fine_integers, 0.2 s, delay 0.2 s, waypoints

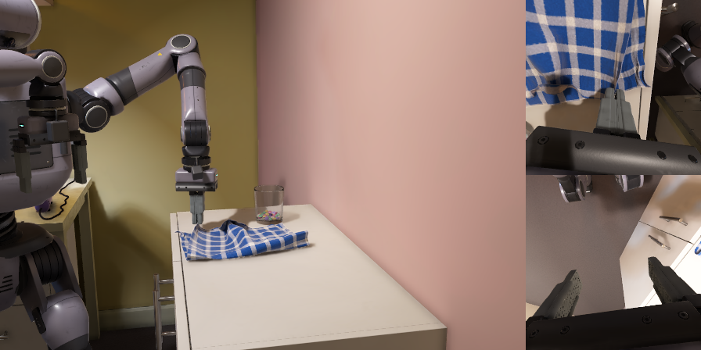R 340 23 1004, 0 0 -100, 0 100 0, 94. L 297 391 845, 0 -1 -100, -75 -67 1, 2. Camera 1301 -401 1207, -69 70 -20, 72 70 -1
34038,2288,100428,-19,31414,11,9400,29688,39141,84531,28574,-12777,3,185

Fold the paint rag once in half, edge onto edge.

34054,2287,100429,-8,31411,12,9400,29783,37682,84651,30208,-11765,513,115
